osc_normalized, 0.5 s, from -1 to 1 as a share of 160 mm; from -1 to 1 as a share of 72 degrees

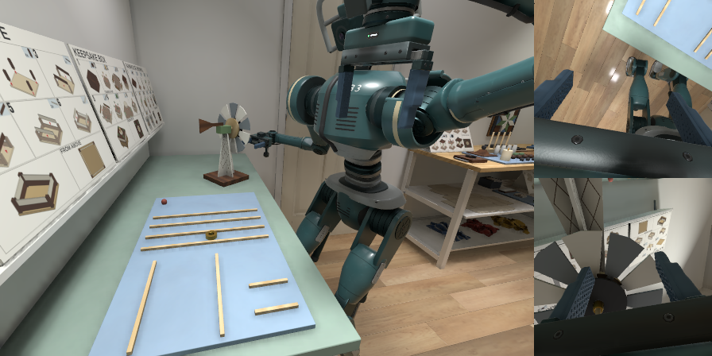R 154 -522 946, 89 46 -4, -46 88 -9, 72. L 331 301 1177, 0 -1 -100, 0 -100 1, 110. Base. Camera 665 569 1209, -46 -82 -34, -88 48 4

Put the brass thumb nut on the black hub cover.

[0.063, 0.725, -0.415, 0.278, 0.206, 0.240, 0.09, 0.000, 0.000, 0.000, 0.000, 0.000, 0.000, -1.00, 0.000, 0.000, 0.000]
